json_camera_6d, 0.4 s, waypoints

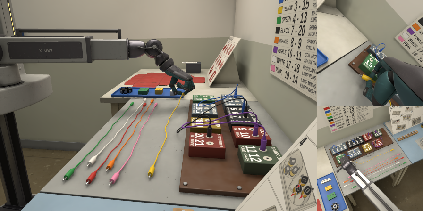R 103 -39 998, 6 97 25, 99 -3 -12, 0, tips 19 37 104, 19 58 104, 7 33 71, -8 29 65, -17 31 57. Base. Camera 314, -2 -95 -30
{"arm": {"position": [0.103, -0.039, 0.998], "rotation": [0.112, -0.260, 0.959, 0.992, -0.029, -0.124], "gripper": 0.000, "thumb": [0.019, 0.037, 0.104], "index": [0.019, 0.058, 0.104], "middle": [0.007, 0.033, 0.071], "ring": [-0.008, 0.029, 0.065], "little": [-0.017, 0.031, 0.057]}, "base": [0.000, 0.000, 0.000]}

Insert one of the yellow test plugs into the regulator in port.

{"arm": {"position": [0.124, -0.048, 0.958], "rotation": [0.093, 0.051, 0.994, 0.995, -0.049, -0.090], "gripper": 0.000, "thumb": [0.020, 0.046, 0.099], "index": [0.021, 0.049, 0.099], "middle": [0.007, 0.033, 0.070], "ring": [-0.009, 0.029, 0.063], "little": [-0.017, 0.031, 0.058]}, "base": [0.000, 0.000, 0.000]}
